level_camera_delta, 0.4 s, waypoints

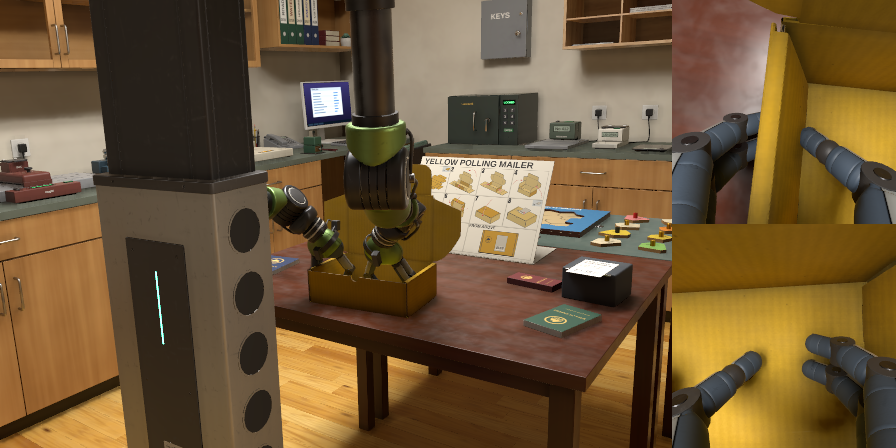R 113 478 1428, 19 94 29, 87 -3 -49, 34, tips 0 -27 145, 12 26 146, -12 22 146. L -18 472 1518, 20 88 42, 87 4 -49, 21, tips 0 21 144, 12 -18 145, -12 -18 145. Base. Camera 501, -1 21 98, 100 4 0

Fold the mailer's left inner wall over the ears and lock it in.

R499506498500500501503t500499500i500500500m500508503 L501498501506501494479t500480492i500514496m500514496 B500500500
